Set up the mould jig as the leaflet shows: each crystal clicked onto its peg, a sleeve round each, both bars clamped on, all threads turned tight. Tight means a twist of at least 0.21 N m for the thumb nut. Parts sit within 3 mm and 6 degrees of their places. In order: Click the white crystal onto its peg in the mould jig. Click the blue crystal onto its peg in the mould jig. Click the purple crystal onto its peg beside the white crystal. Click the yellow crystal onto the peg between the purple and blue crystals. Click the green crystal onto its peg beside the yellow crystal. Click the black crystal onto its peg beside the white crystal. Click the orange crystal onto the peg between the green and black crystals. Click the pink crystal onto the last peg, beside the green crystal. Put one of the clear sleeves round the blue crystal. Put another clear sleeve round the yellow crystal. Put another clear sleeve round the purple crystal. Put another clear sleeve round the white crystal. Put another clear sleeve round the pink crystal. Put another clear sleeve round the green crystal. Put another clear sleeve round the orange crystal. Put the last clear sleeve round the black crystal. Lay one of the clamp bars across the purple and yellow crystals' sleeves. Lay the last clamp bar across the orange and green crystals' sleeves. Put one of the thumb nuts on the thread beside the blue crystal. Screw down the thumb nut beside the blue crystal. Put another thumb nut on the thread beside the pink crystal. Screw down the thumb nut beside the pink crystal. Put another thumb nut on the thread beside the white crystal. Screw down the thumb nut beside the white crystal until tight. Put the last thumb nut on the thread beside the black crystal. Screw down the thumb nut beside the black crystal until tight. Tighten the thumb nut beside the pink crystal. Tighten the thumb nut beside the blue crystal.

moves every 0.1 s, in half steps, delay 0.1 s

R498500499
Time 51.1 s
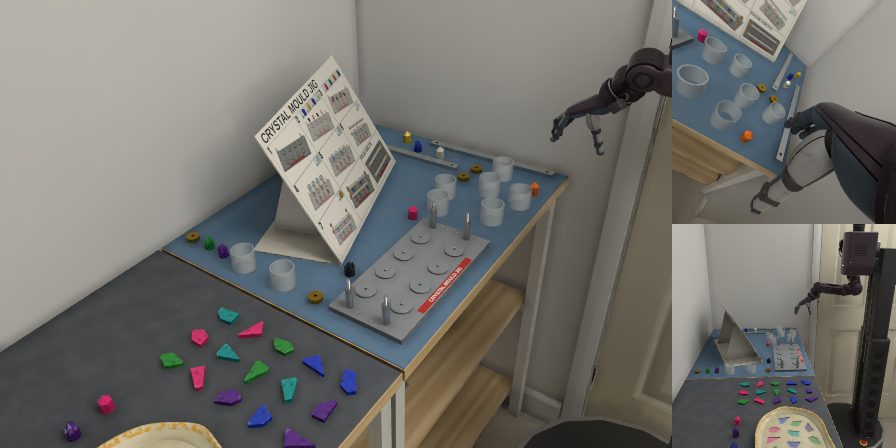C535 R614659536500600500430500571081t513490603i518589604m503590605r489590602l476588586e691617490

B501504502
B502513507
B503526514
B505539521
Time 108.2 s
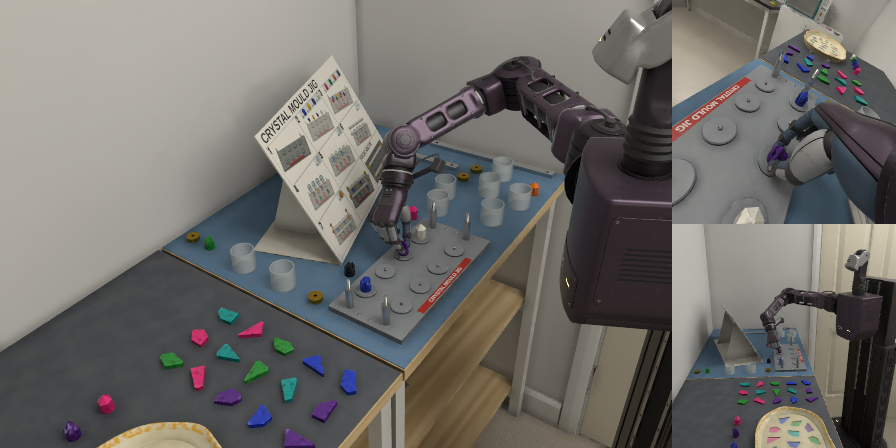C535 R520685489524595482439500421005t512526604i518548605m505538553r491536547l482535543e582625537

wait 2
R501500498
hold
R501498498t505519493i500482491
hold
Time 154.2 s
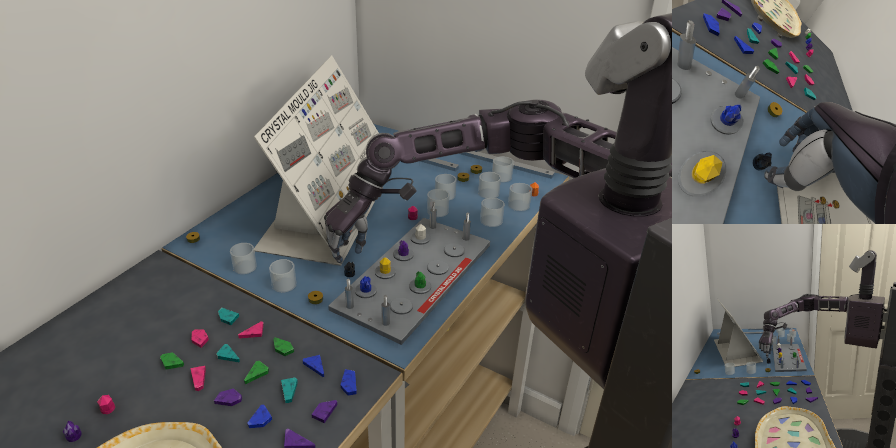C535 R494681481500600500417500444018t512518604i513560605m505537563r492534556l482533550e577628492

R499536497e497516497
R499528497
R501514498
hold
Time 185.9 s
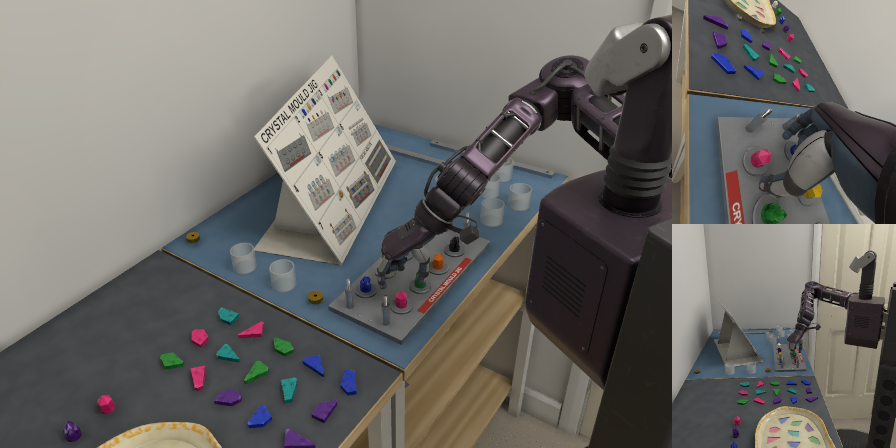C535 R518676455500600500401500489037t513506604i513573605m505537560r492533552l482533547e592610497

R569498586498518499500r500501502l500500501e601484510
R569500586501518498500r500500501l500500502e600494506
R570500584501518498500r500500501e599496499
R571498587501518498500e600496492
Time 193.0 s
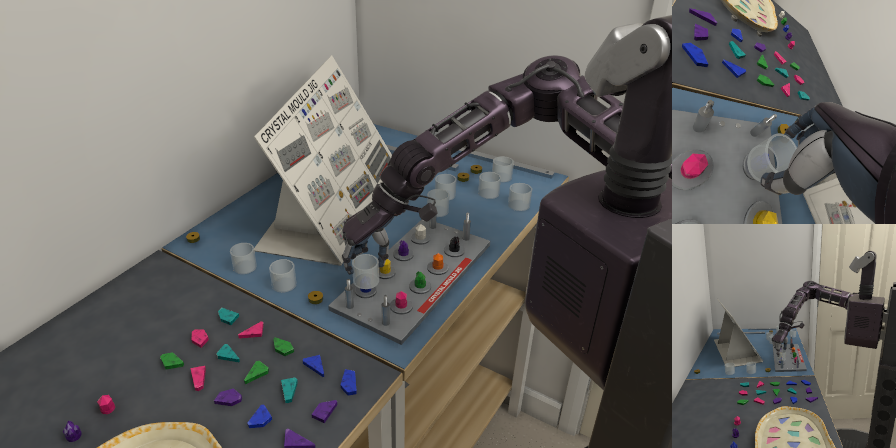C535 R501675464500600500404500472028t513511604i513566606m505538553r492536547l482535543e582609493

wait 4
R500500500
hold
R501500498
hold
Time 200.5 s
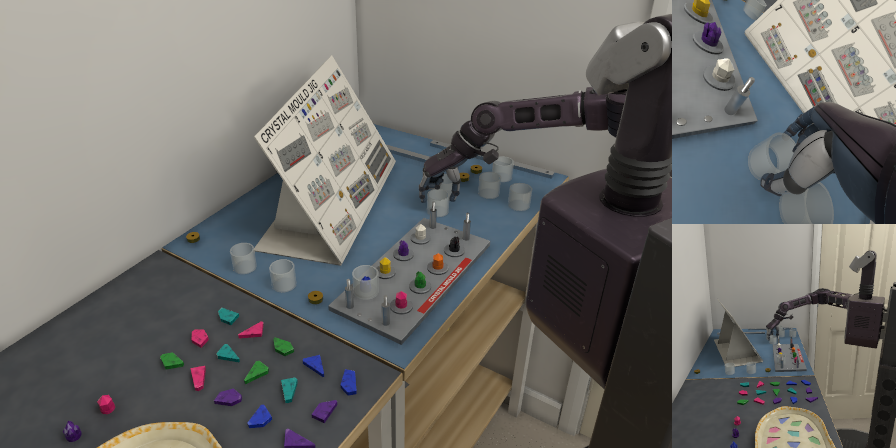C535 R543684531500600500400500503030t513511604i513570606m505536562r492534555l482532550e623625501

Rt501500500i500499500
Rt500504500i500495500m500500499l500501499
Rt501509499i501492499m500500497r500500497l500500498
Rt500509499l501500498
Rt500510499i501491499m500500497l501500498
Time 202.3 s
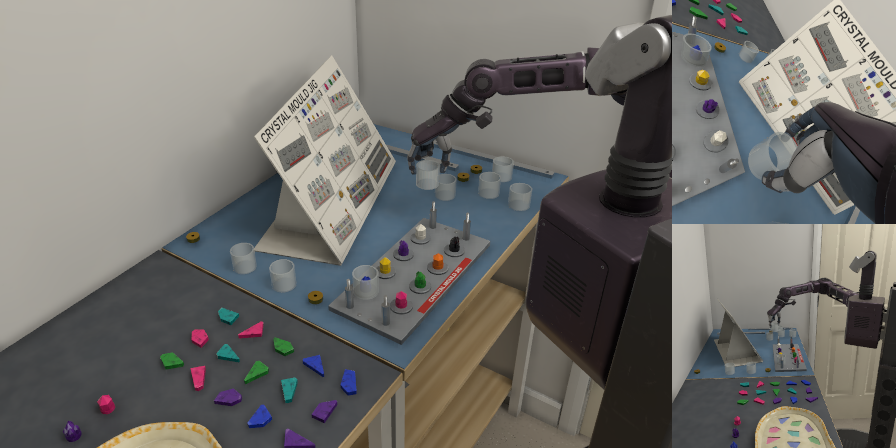C535 R534658516501600500400501502027t512513605i513568605m505537553r491535548l482534544e620607499

R444494405e456464491
R442502404e446462489
R441508401e439466485
R442520404e432476485
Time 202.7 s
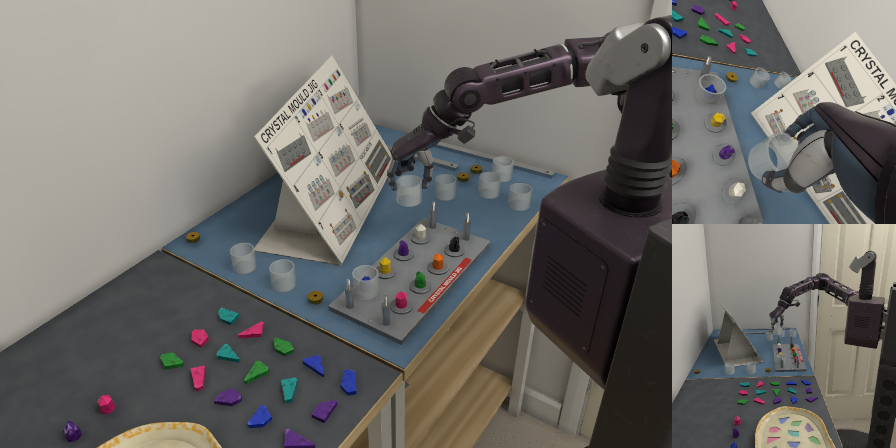C535 R523656496501600500400501502028t512513605i513568605m505538552r492535547l482535543e611600497

R448534411e430486484
R461556432
R476574456
R489572480
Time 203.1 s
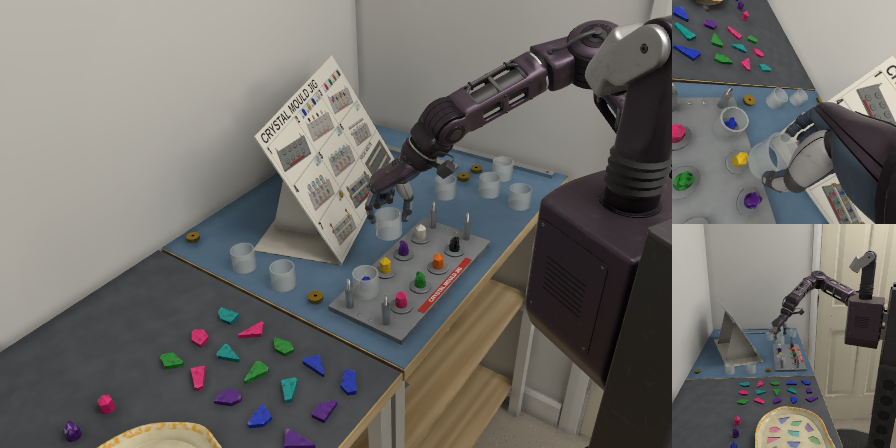C535 R512663479501600500400501502028t512513605i513568605m505538552r492535547l482535543e597597494

R497558492
R499532497
R499510497
hold
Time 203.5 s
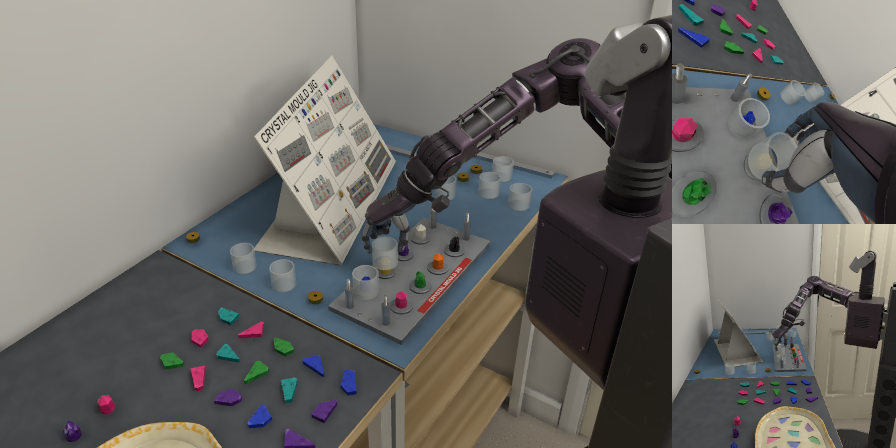C535 R511675476501600500400501502028t512513605i513568605m505538552r492535547l482535543e592604495

hold
R500510500
R500520500t502510499i500491499r500501500
R500524500e497512503
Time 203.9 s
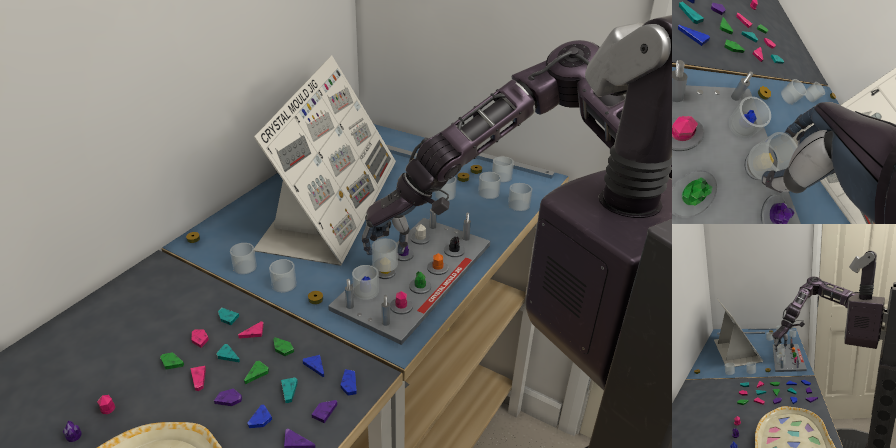C535 R511677476501600500400501502028t512513605i513568605m505538552r492535547l482535543e592605496

R501520498e493512501
R499516497e499508502
R499512497
R499506497
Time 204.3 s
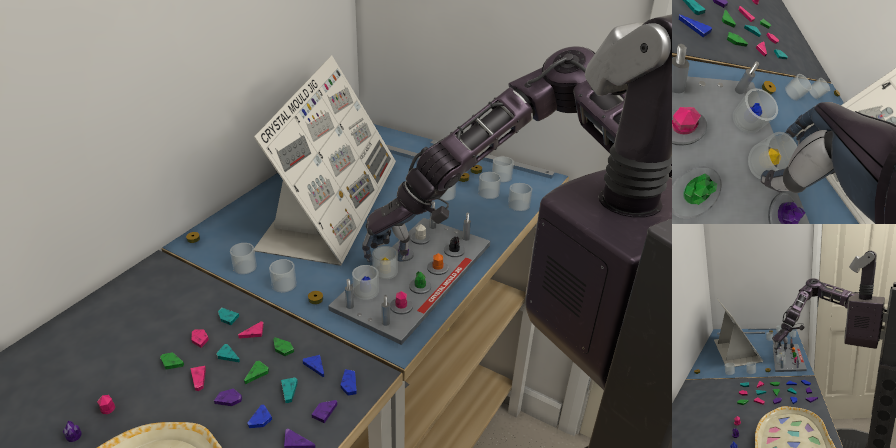C535 R511681477501600500400501502028t514513605i512568605m505538552r492536547l482535543e591607496

hold
R501500498
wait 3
Rt499509498i501490499
hold
R501502498
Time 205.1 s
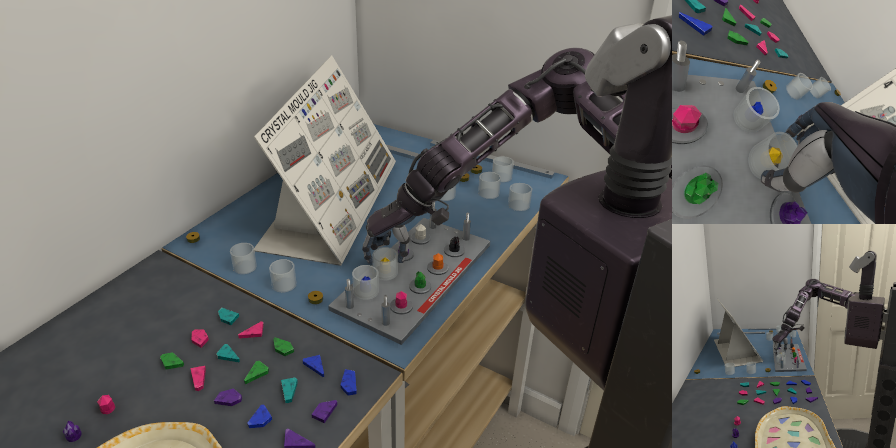C535 R511681477501600500400501502028t514513605i512568605m505538552r492536547l482535543e591608496

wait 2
Rt501507500i501493500
Rt500502500i500498500
Rt500499500i500501500
Rt500497500i500503500
Rt500495500i500504500
hold
Rt500496500i500501500m500499502r500500501l500500501
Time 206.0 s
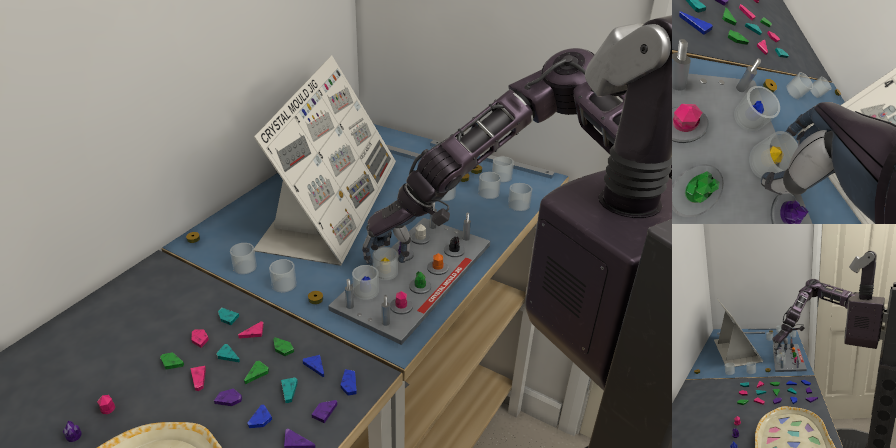C535 R511681477501600500400501502033t513510604i512572605m505538552r492536547l482535543e591608496

Rm500499506r500497503l501497503
Rm500498506r500499504l500499503
R499498497m500499506r500499503l500498505
R499492497m500500505r500500505
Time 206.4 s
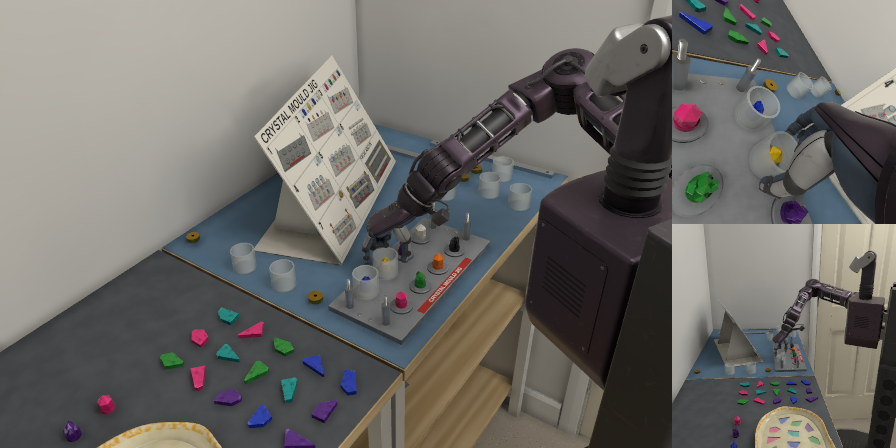C535 R511681477501600500400501502035t512507604i512572605m505537558r492534550l482534545e591608496

R499470497l501499503
R502444501500502500500t500497500i500502500r500499504
R510422511500508500500r500500502l501500501
R523414526500516500500l500500501e544440491
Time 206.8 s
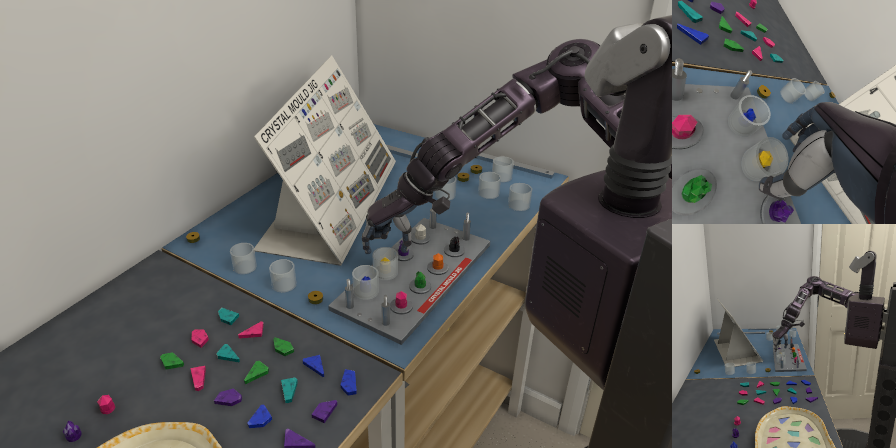C535 R511674477501600500400501503037t512506604i512573605m505537562r492534555l482532549e593604495

R542430548500522500500e563450496
R558454566500522500500e574470501
R566474578500522500500
R568486579500522500500
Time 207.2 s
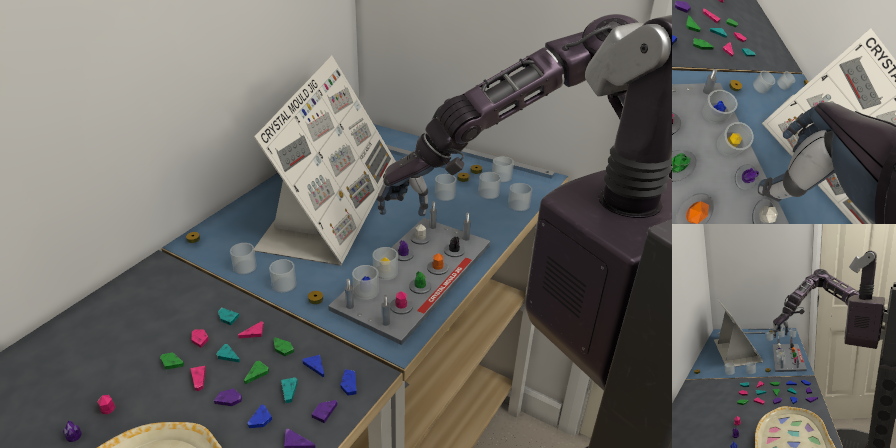C535 R521661488500600500402500518039t512504604i512574605m505537562r492534555l482533550e605595495

R568494579501524498500
R569496580501524498500
R569498581501524498500e565508496
R568500579500524500500e560508494
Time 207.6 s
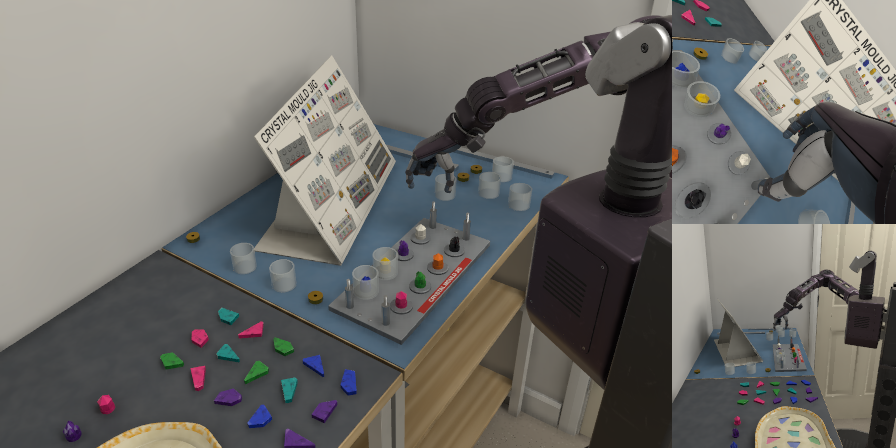C535 R536659506500600499406500534039t512504604i512574605m505537562r492534555l482533550e620596496

R568500579502522501500e555512494
R569500580503522499500e551514494
R569500581501524498500e545514494
R568500579501524498500e538514493
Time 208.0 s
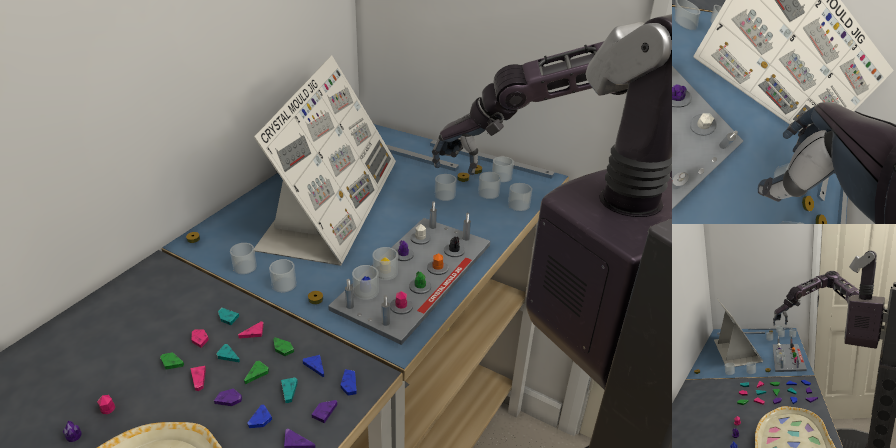C535 R550660523500600500413500549039t512504604i512574605m505537562r492534555l482533550e632599494

R568498579500522500500e534514493
R568498579500522500500e528516495
R567500581501524498500
R567504581503524499500
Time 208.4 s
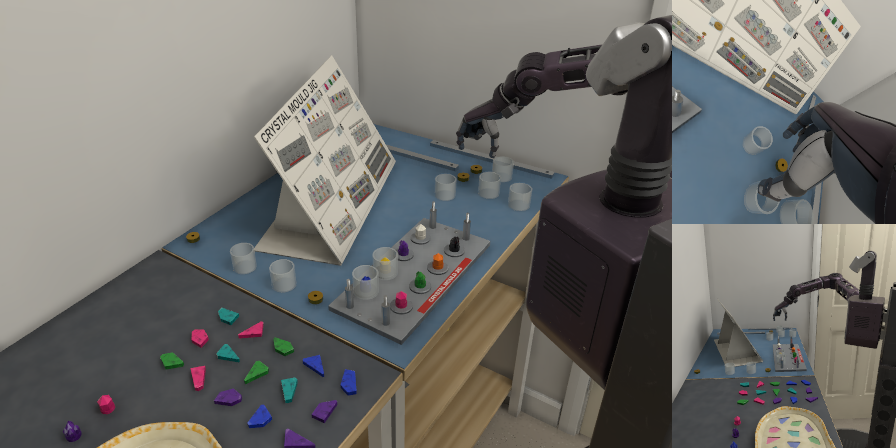C535 R565660540500600499422500563039t512504604i512574605m505537562r492534555l482533550e639602493

R568512579503524499500
R565522575502522501500
R557538567500522500500
R548552554501522498500
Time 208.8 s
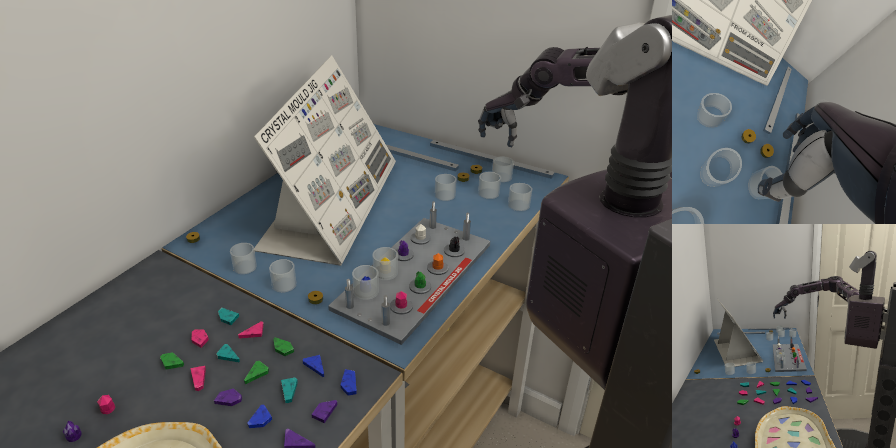C535 R579663557499600500434500575039t512504604i512574605m505537562r492534555l482533550e642607494

R529554533503518499500
R513550515503512499500
R503530503
R500510500500504500500
